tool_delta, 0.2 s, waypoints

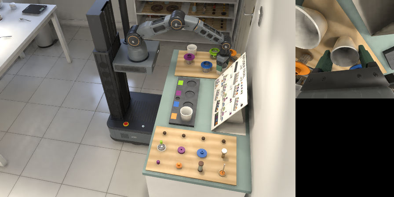R 417 1194 1373, 0 100 0, -67 0 -74, 71. Base. Camera 1268, -6 73 68, 100 8 0

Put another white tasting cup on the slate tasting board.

R499502473500500500495 B500500500
